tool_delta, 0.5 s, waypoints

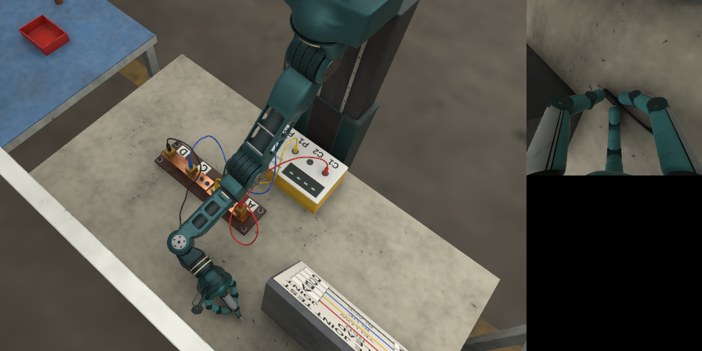R -43 1209 207, 41 80 -44, -55 61 58, 23, tips 0 -25 152, 14 8 152, -15 8 152. Base. Camera 1228, 3 89 46, 100 -4 0

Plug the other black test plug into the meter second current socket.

R499502502500500500477t500500500i482490489m518490490 B500500500
